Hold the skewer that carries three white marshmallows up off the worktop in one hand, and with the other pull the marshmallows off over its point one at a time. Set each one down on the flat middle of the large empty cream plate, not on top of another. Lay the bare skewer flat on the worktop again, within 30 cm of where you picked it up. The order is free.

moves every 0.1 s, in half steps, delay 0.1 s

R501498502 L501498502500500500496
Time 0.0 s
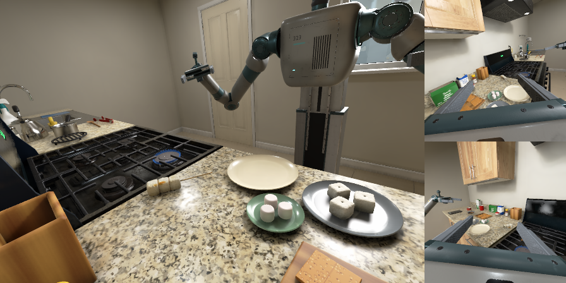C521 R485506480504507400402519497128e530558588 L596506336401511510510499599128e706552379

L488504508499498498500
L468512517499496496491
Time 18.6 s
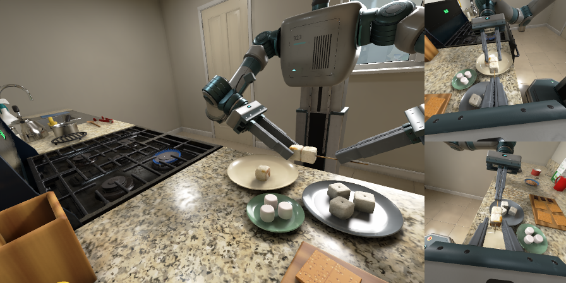C521 R550555363565558451440500420039e507547476 L568553349435557550560499580002e688525352

R501498502500500500497
hold
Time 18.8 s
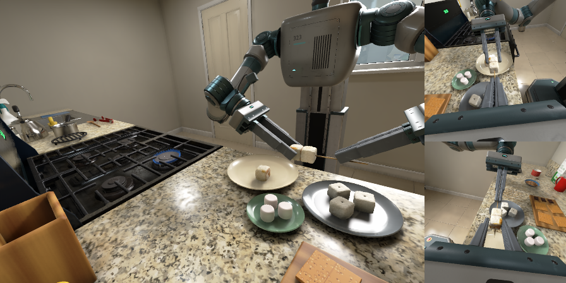C521 R551555362565557451440500420036e507547475 L568553349435557550560500580002e688525352

R501498504500500500497
R501498504
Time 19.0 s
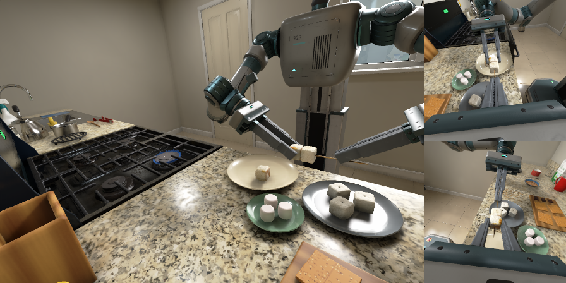C521 R550555362565558451440500420033e507546475 L568553349435557550560500580002e688525352

hold
R499498503500500500496
R499498503500500500509
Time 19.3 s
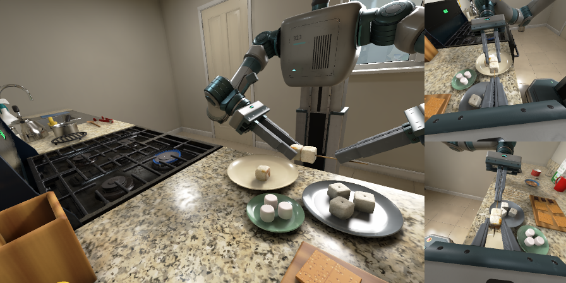C521 R550555362565558451440500420032e507547475 L568553349435557550561499580002e688525352

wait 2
R484498516
R467498530
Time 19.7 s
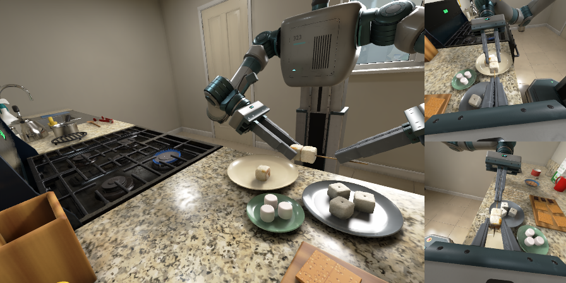C521 R550555362565558451440500420032e507547475 L568553349435557550560499580002e688525352

R447498544
R440498551
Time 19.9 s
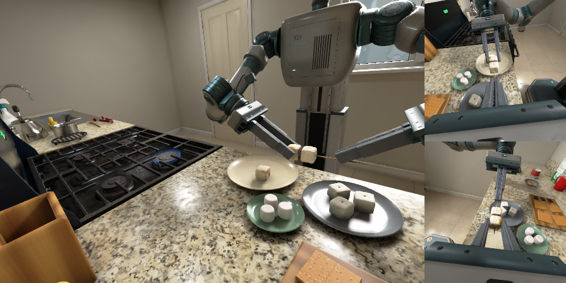C521 R548555363565558451439500420032e506547477 L568553349435557550560500580002e688525352

R439500552
R446504549e478504539
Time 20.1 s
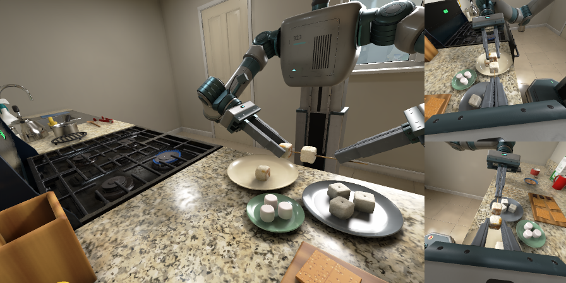C521 R544555367565557451439500420032e504547480 L568553349435557550560500580002e688525352

R470520548e493518539
R495542545
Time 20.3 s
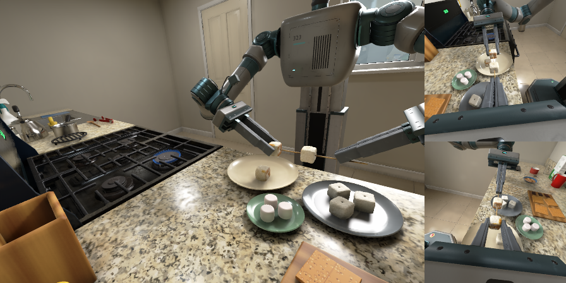C521 R539555371565557450439500420032e501547484 L568553349435557550560500580002e688525352

R513560540
R518568534
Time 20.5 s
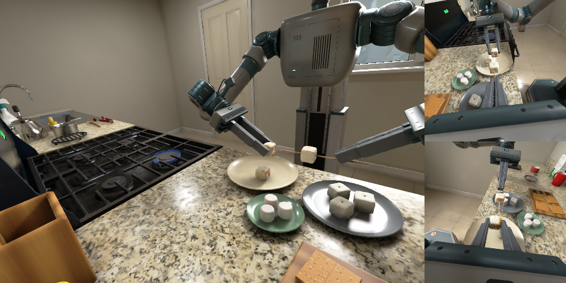C521 R537558375565558451440500420032e501549488 L568553349435557550560500580002e688525352

R514562524
R507550514
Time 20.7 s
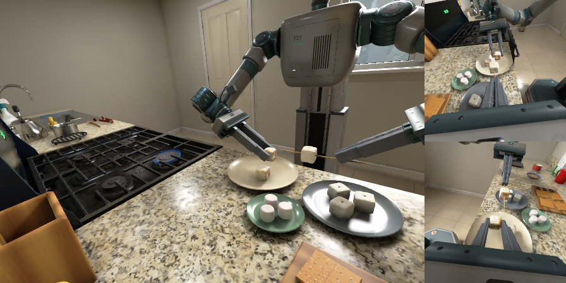C521 R539564378565558451440500420032e502553492 L568553349435557550560500580002e688525352

R502530506
hold
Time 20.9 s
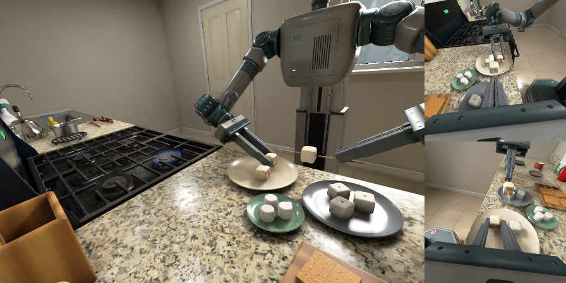C521 R540568379565557451440500420032e504555494 L568553349435557550560500580002e688525352

hold
hold
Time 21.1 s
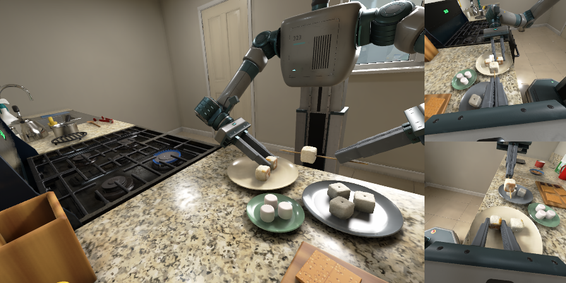C521 R540571379565557451440500420032e504555494 L568553349435557550560500580002e688525352

hold
R499498503498500501511
hold
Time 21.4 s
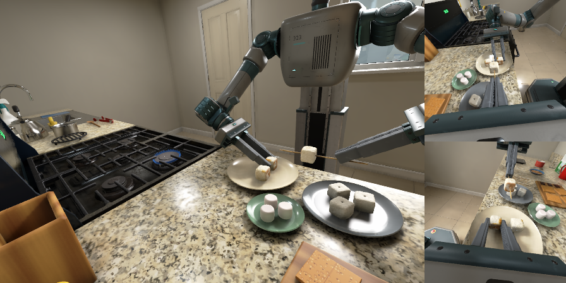C521 R540571379565558451440500420032e504555494 L568553349435557550560500580002e688525352

hold
hold
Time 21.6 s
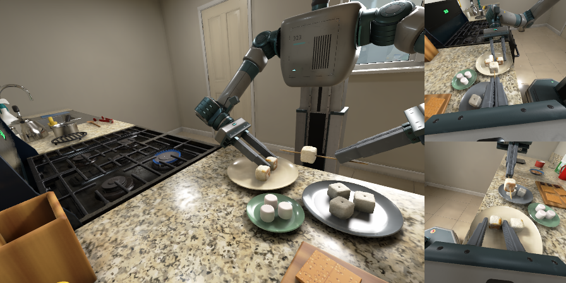C521 R540571379565558451440500420043e504555494 L568553349435557550560500580002e688525352

R501486504
R497464507
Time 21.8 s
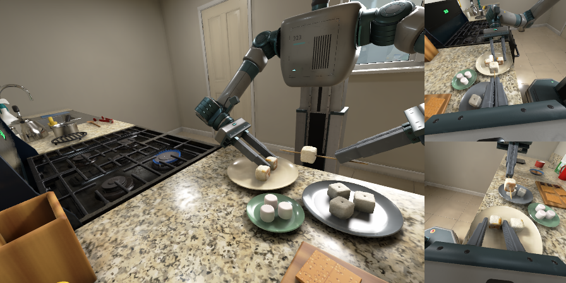C521 R540571379565558450440500420043e504555494 L568553349435557550560500580002e688525352

R493440505
R490424500
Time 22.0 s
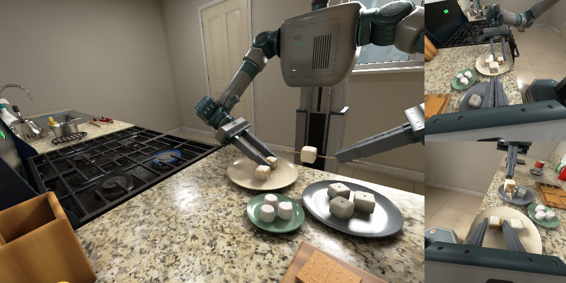C521 R540569379565558450440500420043e504555494 L568553349435557550560500580002e688525352

R493426483
R501438456
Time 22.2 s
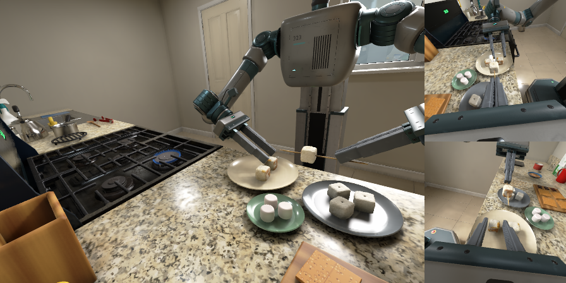C521 R539563379565558450439500420043e502553493 L568553349435557550560500580002e688525352

R520458438
R546476429
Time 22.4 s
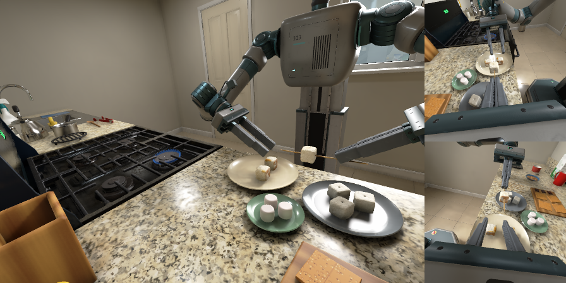C521 R538557377565558450439500420043e500549490 L568553349435557550560500580002e688525352

R566490430e541492426
R580496433e549498427
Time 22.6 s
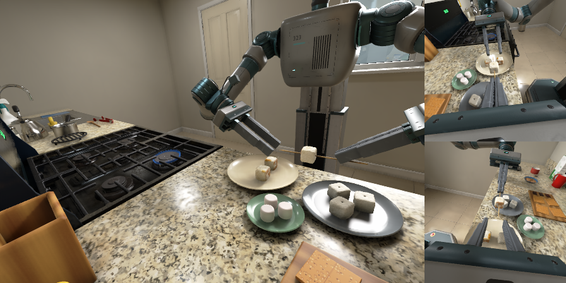C521 R541555370565558451440500420043e502547483 L568553349435557550560500580002e688525352

R576496441500500500497
R563496454500500500496
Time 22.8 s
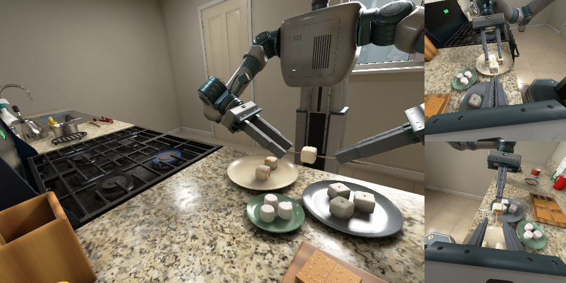C521 R548555364565558451440500420043e506547477 L568553349435557550560500580002e688525352

R541498472
R521498488499502498497
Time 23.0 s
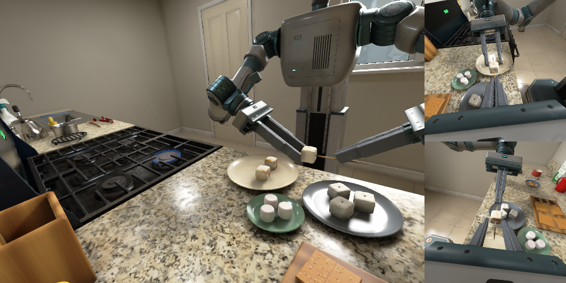C521 R554555360565558451440500420039e509546472 L568553349435557550560500580002e688525352

hold
R502496503498500501497
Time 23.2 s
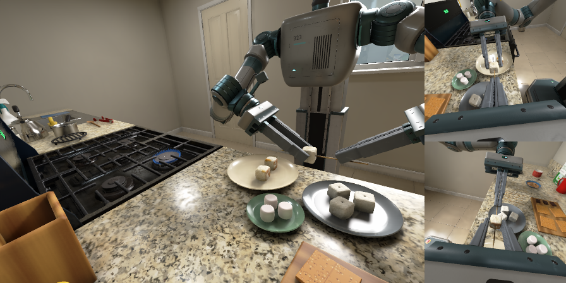C521 R556555358565558451440500420036e511546471 L568553349435557550560500580002e688525352

R501496502498500501500
R501498502500500500497
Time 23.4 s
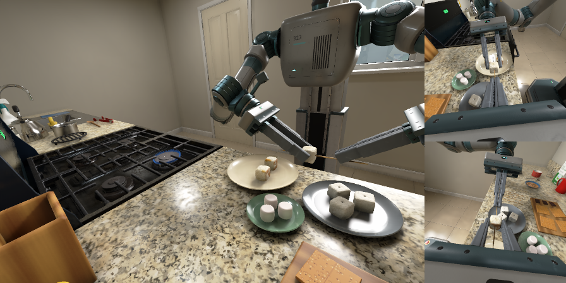C521 R556555358565557451439500420033e511547471 L568553349435557550560499580002e688525352

R501498502500500500500
hold
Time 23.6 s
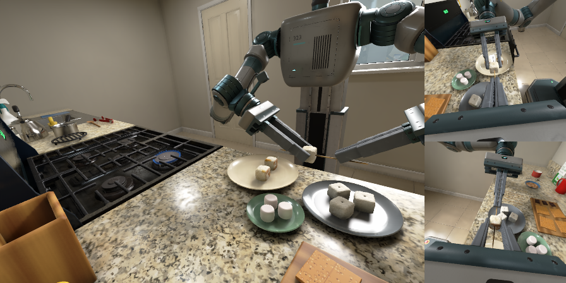C521 R556555358565558450439500420032e511546471 L568553349435557550560500580002e688525352

hold
R485498517
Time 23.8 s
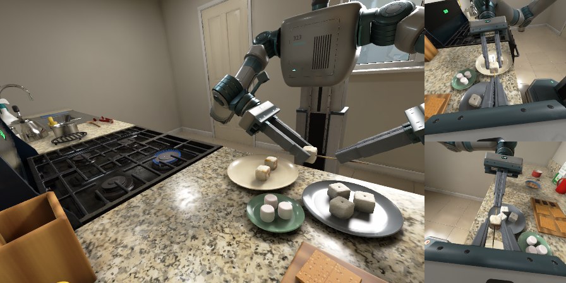C521 R556555357565558451440500420032e511546471 L568553349435557550560499580002e688525352

R466498531
R447498544
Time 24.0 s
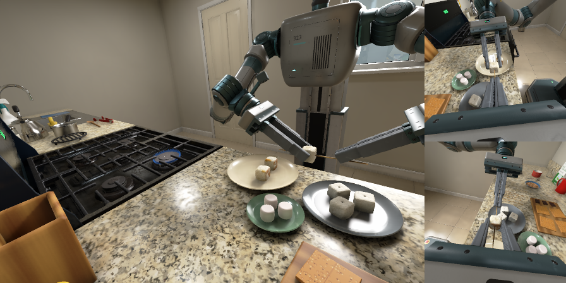C521 R555555358565558451440500420032e510546471 L568553349435557550561499580002e688525352

R438498550
R436498551
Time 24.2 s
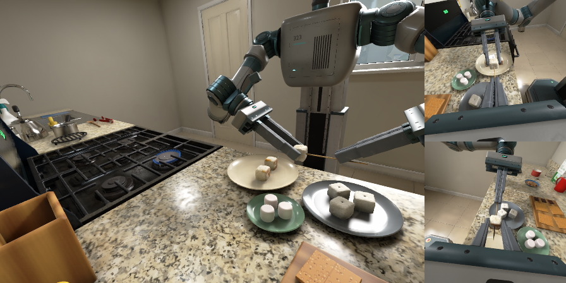C521 R551555362565558450439500420032e508547474 L568553349435557550561499580002e688525352

R434498553
R434498553e472500541
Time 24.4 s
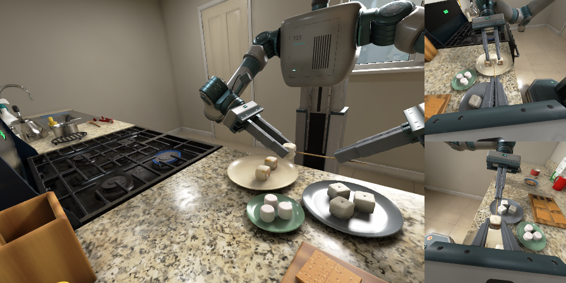C521 R545555366565557450439500420032e505547478 L567553349435557550560500580002e688525352

R434498553
R436498551
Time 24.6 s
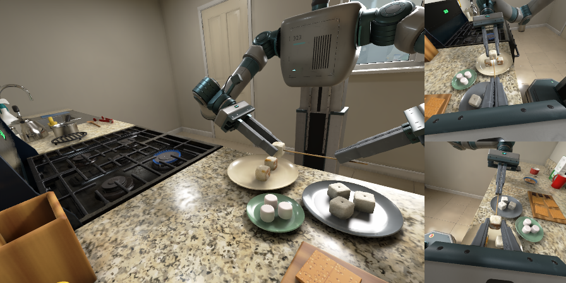C521 R540555370565558450439500420032e502547482 L568553349435557550560500580002e688525352

R438502550
R446518545
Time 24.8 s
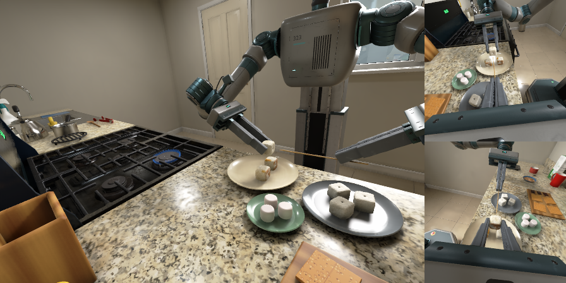C521 R534555374565558450439500420032e500547486 L568553349435557550560500580002e688525352

R457538537
R473560524
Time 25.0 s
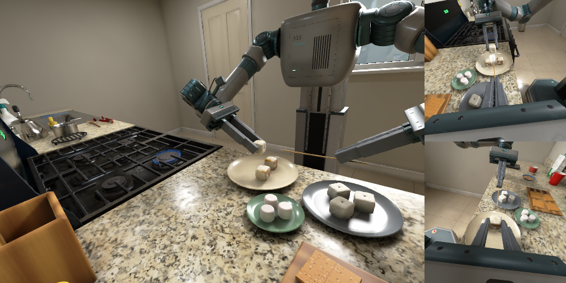C521 R530556378565558450440500420032e498547490 L568553349435557550560500580002e688525352

R486570512
R496568505
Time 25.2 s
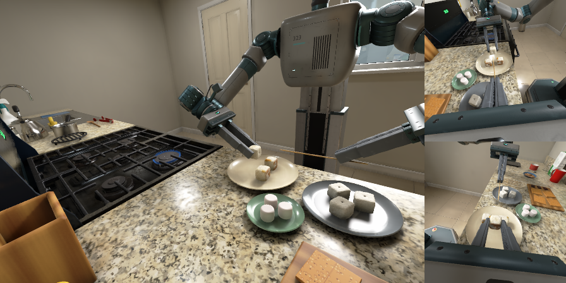C521 R527562379565558451440500420032e498548493 L568553349435557550560500580002e688525352

R499554503
R501532502
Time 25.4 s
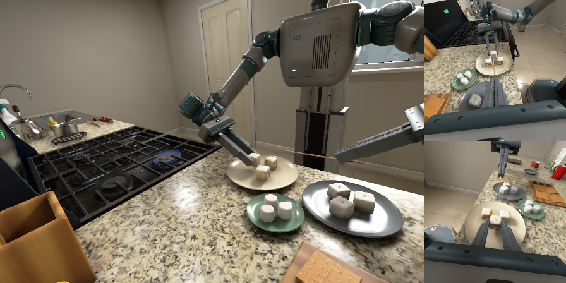C521 R527568380565557451440500420032e499550494 L568553349435557550560500580002e688525352

hold
hold
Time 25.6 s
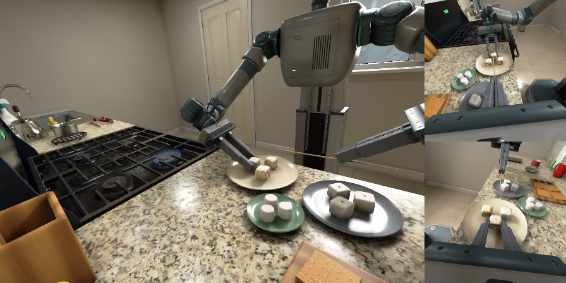C521 R527570380565558451440500420032e500551494 L568553349435557550560500580002e688525352

hold
R499498503
hold
R499498503500500500512
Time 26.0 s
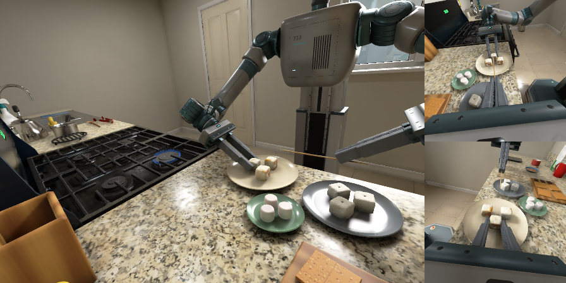C521 R527571380565558451440500420032e500551494 L568553349435557550560500580002e688525352

hold
hold
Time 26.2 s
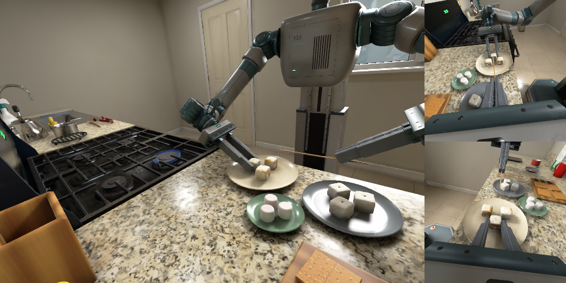C521 R527571379565558451440500420044e500551494 L568553349435557550560500580002e688525352

hold
R496486508
R489466515
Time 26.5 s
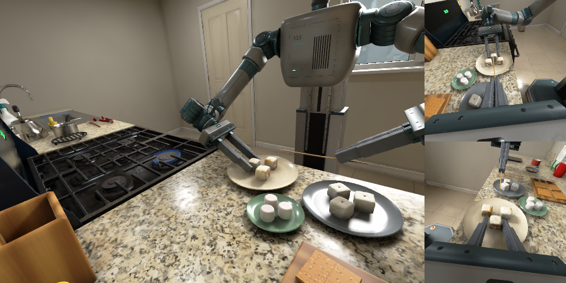C521 R527571380565558451440500420044e500551494 L568553349435557550560500580002e688525352

R480442531499506498510e483490521 L489498505498498501500
R476424553499512498500e476494546 L467498508498494501500
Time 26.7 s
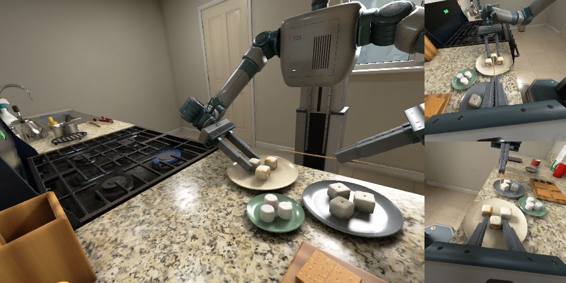C521 R526569380565558451440500420044e499551495 L568553349435557550560500580002e688525352

R477416576499522498519 L435500515500488500500
R484418596499530498500 L404500520500480500500
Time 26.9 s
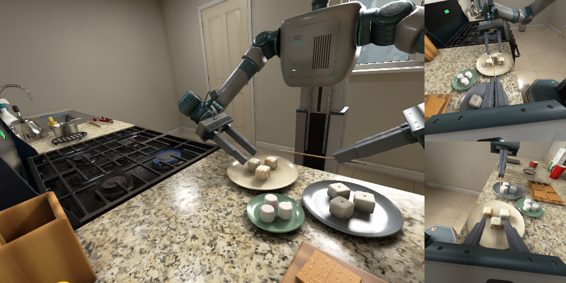C521 R524563383564557449437500422054e497550498 L566553349434557549559500580002e687525352

R489424607496536498510 L384502522499476498500
R493428614498538497500 L372502522497472499500
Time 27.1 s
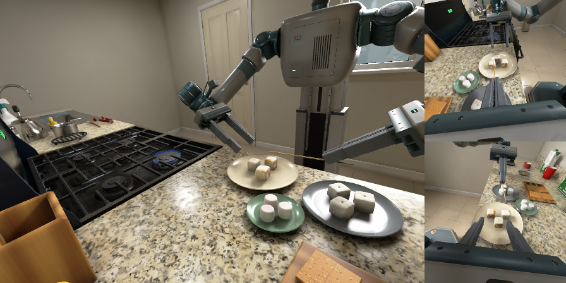C521 R523556390559557444431500427065e495550506 L559553350432557546556499583002e683527352

R495430615498540497510 L371502524498472501500
R495432615498540497500 L368502523498472501500
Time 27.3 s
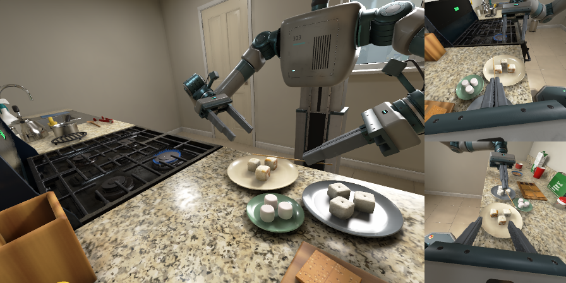C521 R522550400553557436423499436075e493551518 L548554352429558541549499587002e676528351

R495440603496536498505e499492612 L369504522500472500500
R497452584496528498500 L369502522498472501500
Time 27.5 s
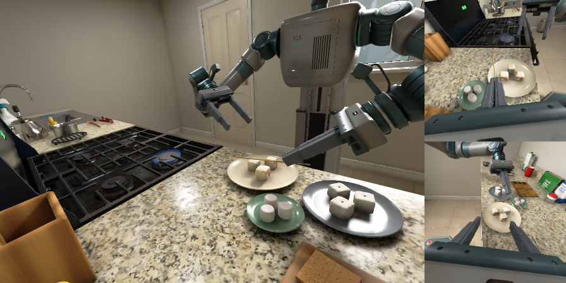C521 R521544409545556430416500446085e492550530 L537554354426558535542500591002e669530351

R500466556499518498500 L369504522498472501500
R500482529 L369504522498472501500
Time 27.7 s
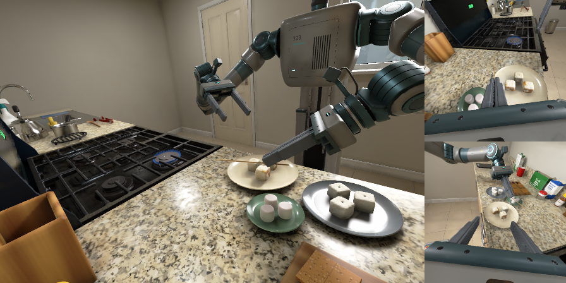C521 R521540417538555425411499454090e492550538 L526555356424558529535499594002e660531352

L369504522500472500500
L370504519500470500500
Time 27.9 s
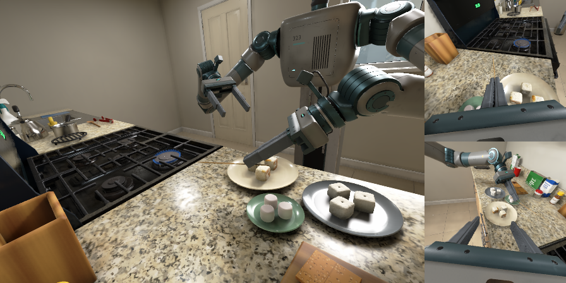C521 R521538421535555424409500458090e492549542 L515555358422558523528500596002e651532353

L375504520500472500500
L383506520498472501500
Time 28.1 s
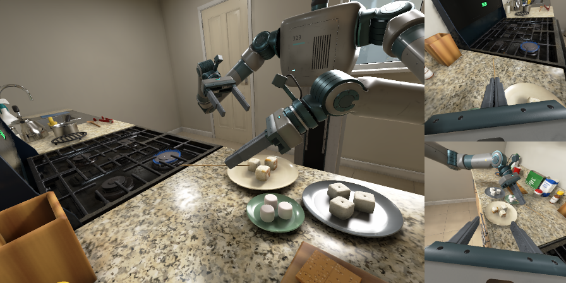C521 R520538421535555424409500458090e492549542 L504556359420558517520499598002e641533355

L404520515498478501500
L433542512499484498500
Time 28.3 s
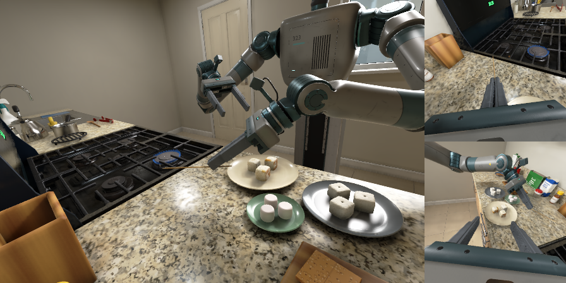C521 R520538421535555424409500458090e492549542 L493556361419558511513499599002e632533358

R503498501 L462562504499490496500
L487574502499494496500
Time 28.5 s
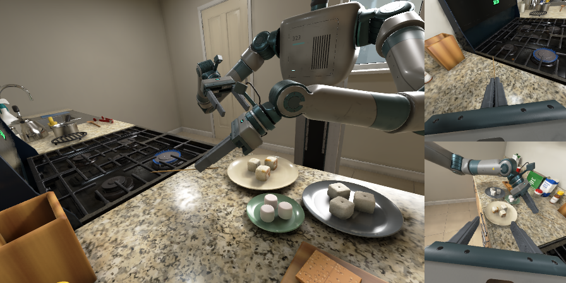C521 R520538421535555424409500458090e492549542 L486559362419558506507500600002e625535361

L498570501499498496500
L503556501
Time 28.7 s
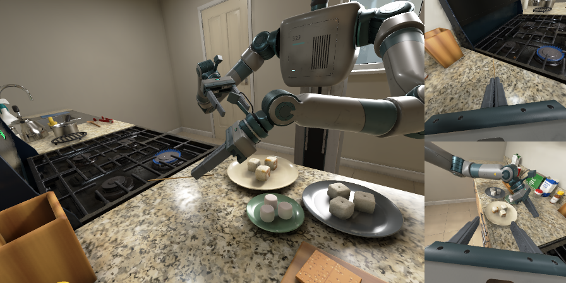C521 R520538421536555424409500458090e492549542 L484565362420559505505500600002e623537364

L503534501
hold
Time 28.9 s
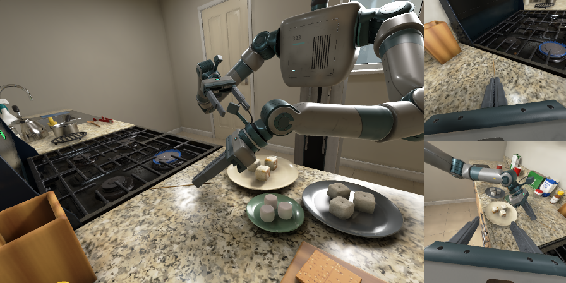C521 R520538421535555424409500458090e492549542 L484570362420560504505500600002e623539365

hold
hold
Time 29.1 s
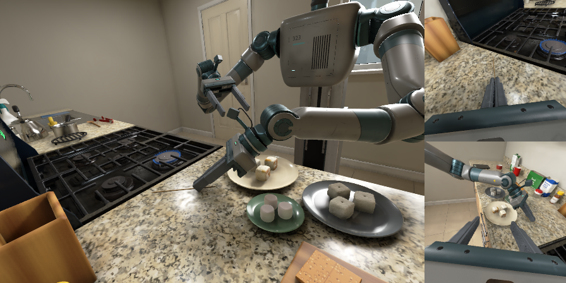C521 R520538421535555424409500458090e492549542 L484573362420560504505500600002e623539366

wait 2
R504498499 L504498499
R506498498 L506498498
hold
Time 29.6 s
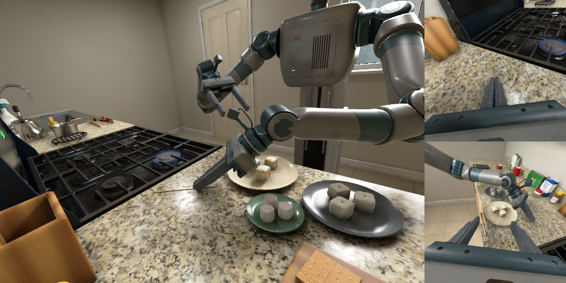C521 R520538421535555424409500458090e492549542 L484573362420560504505500600002e623539366

hold
hold
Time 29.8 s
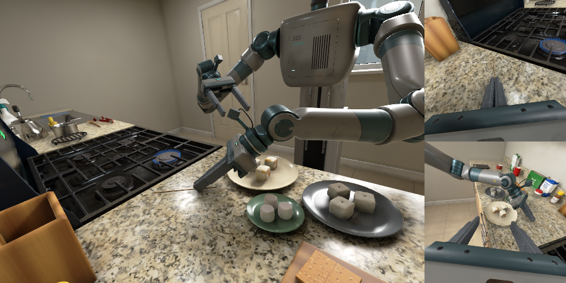C521 R521538421535555424409500458090e492549542 L484573362420560504505500600002e623540366

hold
L503496501500498500520
